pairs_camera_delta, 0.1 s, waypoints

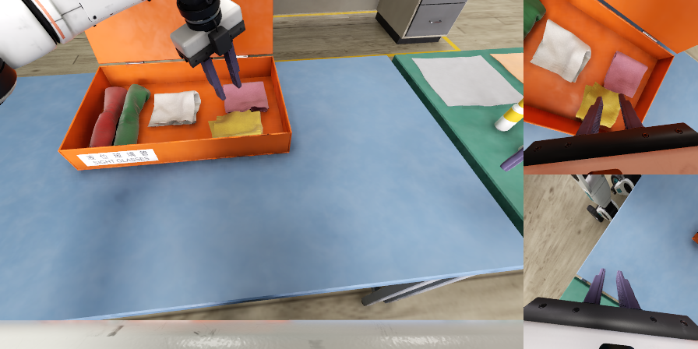R 358 -6 327, 0 57 82, -55 -68 48, 27. L -79 -205 575, 13 39 91, 74 -65 18, 38. Base. Head 0 55. Camera 461, 0 -57 -82

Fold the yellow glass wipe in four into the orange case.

R: position x=+0 y=+0 z=+0 rotation rx=-0.1 ry=+0.4 rz=+0.1 | L: position x=-2 y=+1 z=+4 rotation rx=-0.3 ry=+1.3 rz=+4.6 grip=+2 | base forward=+0 left=+0 turn_left=+0.0
